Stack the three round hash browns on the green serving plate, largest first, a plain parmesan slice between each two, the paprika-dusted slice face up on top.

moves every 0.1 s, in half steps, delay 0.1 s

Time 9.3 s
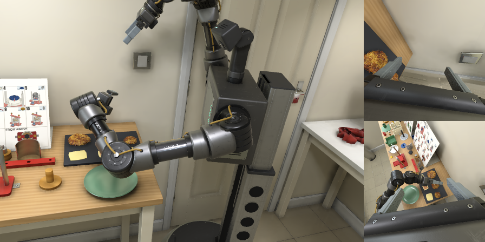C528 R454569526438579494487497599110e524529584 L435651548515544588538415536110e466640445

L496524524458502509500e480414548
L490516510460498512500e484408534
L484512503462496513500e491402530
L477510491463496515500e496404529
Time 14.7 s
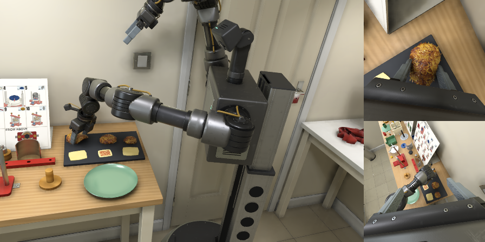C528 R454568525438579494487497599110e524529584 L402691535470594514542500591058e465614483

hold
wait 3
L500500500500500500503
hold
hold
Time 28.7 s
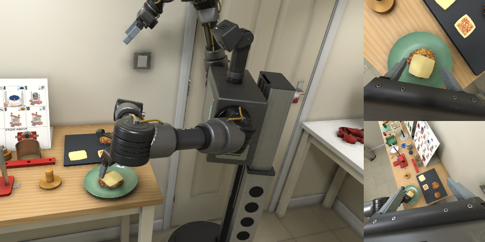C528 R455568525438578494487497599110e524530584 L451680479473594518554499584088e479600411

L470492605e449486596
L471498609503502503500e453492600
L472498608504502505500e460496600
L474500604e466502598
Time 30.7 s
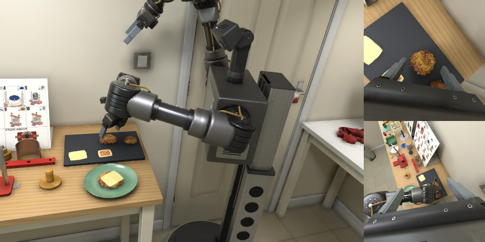C528 R454568526438578494487497599110e524529584 L435682541465591523555500584088e463603467

L496536501
L500518500
L502506499
hold
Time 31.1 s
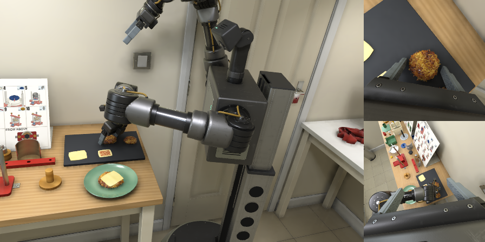C528 R454569526438579494487497599110e524529584 L434691541464591523555500584088e463609467

L500502500
L500502500499500498475
hold
hold
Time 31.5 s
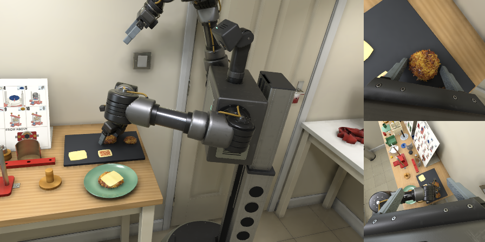C528 R454569525438578494487497599110e524529584 L434691541465591523555500584077e463609467

hold
L499502498499500498500
L494504499491500489500
L491504502484500477500
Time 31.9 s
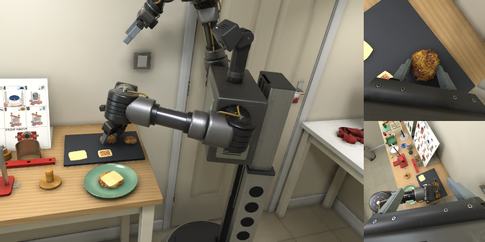C528 R454569525438579494487497599110e524529584 L434691541466591522555500584063e463609468

L489506506480500470500
L491506508479500468500
L492504506484500477500
L494502505490500485500
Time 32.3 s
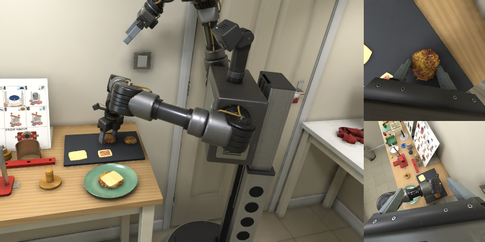C528 R454568525438578494487497599110e524529584 L433691542485598510555500583063e464608479

hold
hold
hold
L500502500500498500490
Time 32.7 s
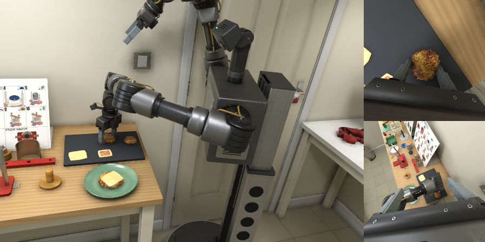C528 R454568525438579494487497599110e524529584 L432691542489599507555500583063e466607485

L500502500500498500490
L500502500500500500490
L501502502500500500490
L500502500500500500490
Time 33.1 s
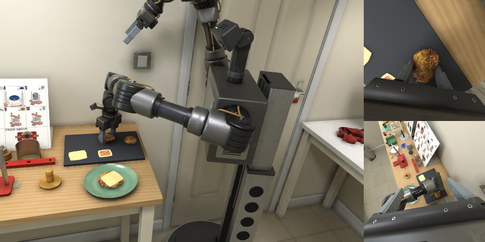C528 R454568525438579494487497599110e524529584 L432691542489599507555500584045e466607485

hold
L500502500500500500503
hold
hold
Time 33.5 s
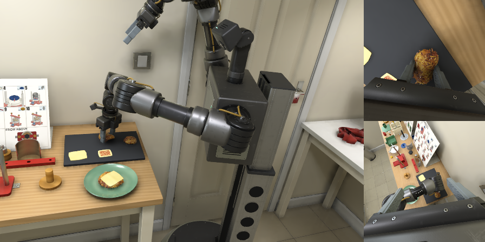C528 R454568526438579494487497599110e524529584 L432691542489599507555500584045e466608485

hold
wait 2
L502476499501500502500e503470495
L502452490e506444482
L511442460501500504500e500442446
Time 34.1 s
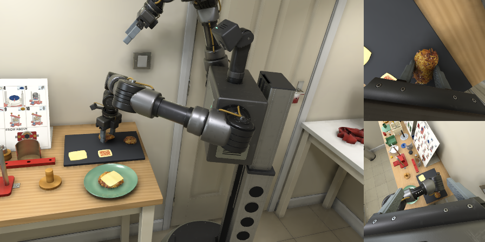C528 R454569526438579494487498599110e524530584 L432689542489599507555500584045e466602484

L523454430502500506500
L531474402504500505500
L532490391504498505500
L535500388
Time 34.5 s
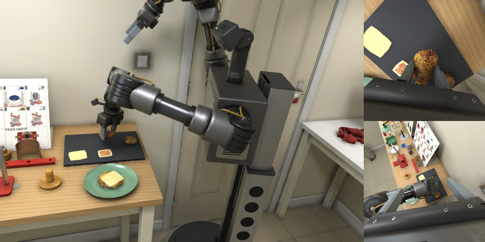C528 R454568526438578494487498599110e524530584 L437681528485598509555501584045e465597463

L535500391503500503500
L535500391503500503500
L537500390503500503500
L537502387503498503500e533496385
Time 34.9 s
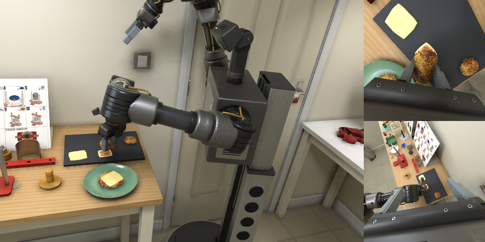C528 R454569526438579494487498599110e524530584 L442681509482598511554500584045e466597445

L535500388
L533500392503500503500
L531500399
L525502420501500502500
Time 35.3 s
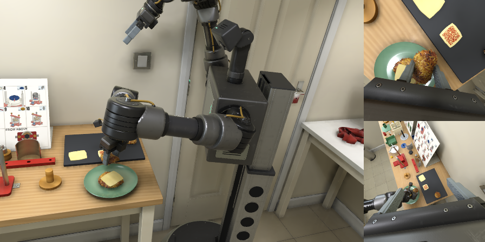C528 R454569525438579494487498599110e524529584 L449681487480597512554500584045e474597421

L520500442
L512500470
L504500489500500500500
hold
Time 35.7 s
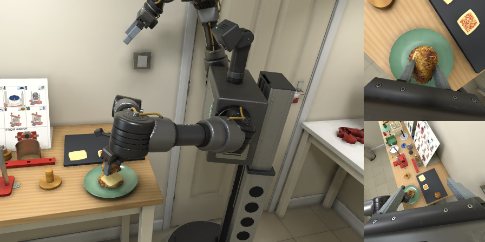C528 R454569525438579494487497599110e524529584 L453681474479597513554500584045e481598408

hold
hold
L500510500
L500522500
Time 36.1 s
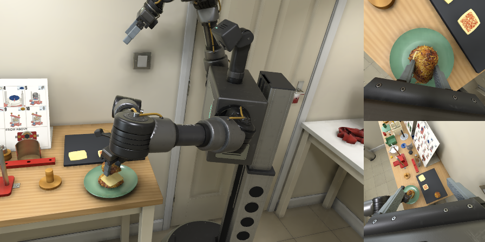C528 R454569525438579494487497599110e524529584 L453681474479597513554500584045e481598408

L500528500500498500500
L500524500
L501516502
L500508500498500501538
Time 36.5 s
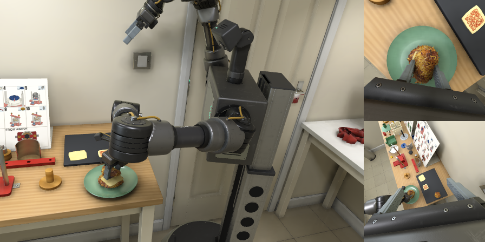C528 R454569525438579494487497599110e524529584 L453686474479597513553500585045e480602408

L500504500
hold
hold
hold
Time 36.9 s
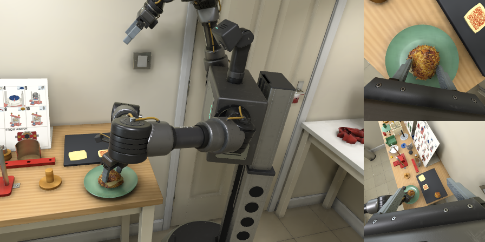C528 R454569525438579494487497599110e524529584 L453687474479597513553501585071e479603409

hold
hold
hold
hold
L500480500500492500500
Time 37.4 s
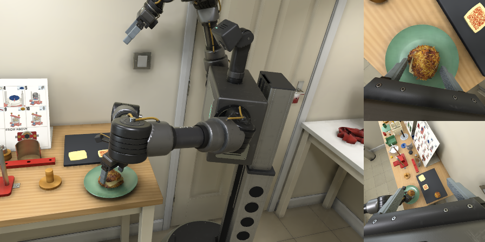C528 R454569525438579494487497599110e524529584 L453687474479597513553501585083e479603409

L497462503501482502495e503464510
L485452513501472504500e496452524
L468460524501466504500e486452545
L448476537500462503500e473456568
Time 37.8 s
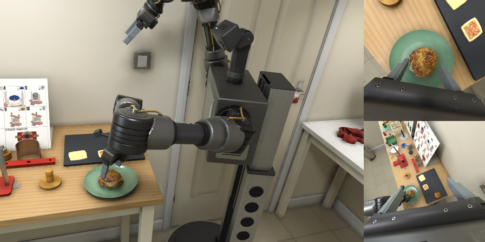C528 R454568525438579494487497599110e524530584 L451681475475596510541501591078e480597411

L434494549500462503500e463474582
L428502554499462506500
L428502554501462507500
L428502554501462507500
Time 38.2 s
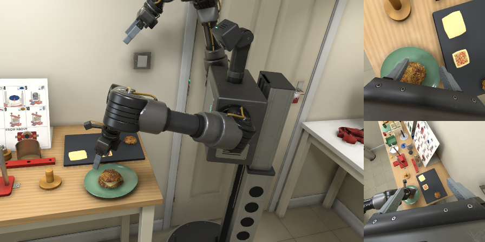C528 R454569526438579494488497599110e524529584 L439679485471596503516501599078e473591426

L426502555499460506500
L429504555499460506500e477494604
L429504555499462506500e484492606
L429502553501464507500e488498603
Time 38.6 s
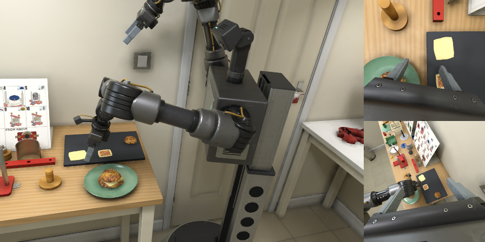C528 R454569525438579494487497599110e524529584 L424680496468595495488501599078e467593444

L435502550502466506500e489516594
L448502540501472504500
L463502528501480504500
L480500514500488503500
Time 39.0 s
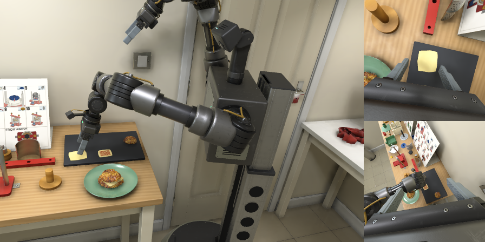C528 R454569526438579494487497599110e524530584 L413680505468594488467500595078e465594463

hold
hold
hold
hold
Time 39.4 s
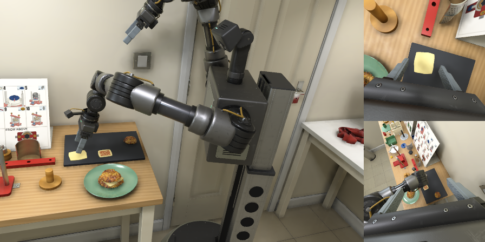C528 R454568525438579494487497599110e524530584 L411680506467594487464500593078e465595467

L496524501
L494546502500502500500
L494558502
L493546501
